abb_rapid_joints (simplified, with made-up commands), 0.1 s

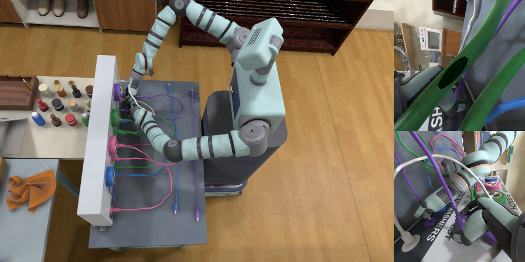R joints 104 50 -121 95 57 -1 2, 571 -97 162, 57 0 -82, 0 100 0, 5, tips 15 27 91, 15 50 92, 6 38 53. L joints 77 20 -95 66 47 -13 3, 571 -83 46, 58 -9 -81, 0 99 -10, 5, tips 14 -26 90, 16 -49 91, 6 -37 53. Torso joints 287. Base. Camera 413 653 1382, -13 -42 -90, -99 5 12
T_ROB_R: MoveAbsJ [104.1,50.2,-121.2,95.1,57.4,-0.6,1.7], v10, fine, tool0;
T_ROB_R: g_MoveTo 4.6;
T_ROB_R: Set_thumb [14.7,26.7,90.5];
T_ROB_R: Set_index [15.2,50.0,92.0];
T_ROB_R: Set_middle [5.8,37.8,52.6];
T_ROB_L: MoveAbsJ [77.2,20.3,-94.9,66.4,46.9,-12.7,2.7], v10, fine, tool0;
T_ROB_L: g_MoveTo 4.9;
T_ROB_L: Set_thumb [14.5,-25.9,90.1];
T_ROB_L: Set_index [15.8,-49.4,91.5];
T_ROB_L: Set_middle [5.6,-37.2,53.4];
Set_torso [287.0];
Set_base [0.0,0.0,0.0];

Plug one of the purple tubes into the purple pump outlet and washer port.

T_ROB_R: MoveAbsJ [105.3,48.6,-123.4,93.2,57.6,1.7,2.0], v100, fine, tool0;
T_ROB_R: g_MoveTo 0.0;
T_ROB_R: Set_thumb [15.9,32.7,88.4];
T_ROB_R: Set_index [16.1,44.9,89.7];
T_ROB_R: Set_middle [5.8,37.8,52.5];
T_ROB_L: MoveAbsJ [78.9,19.1,-97.7,63.8,48.9,-9.9,2.1], v150, fine, tool0;
T_ROB_L: g_MoveTo 0.0;
T_ROB_L: Set_thumb [15.3,-30.7,88.5];
T_ROB_L: Set_index [16.4,-43.8,89.0];
T_ROB_L: Set_middle [5.6,-37.2,53.3];
Set_base [-0.1,0.0,0.0];
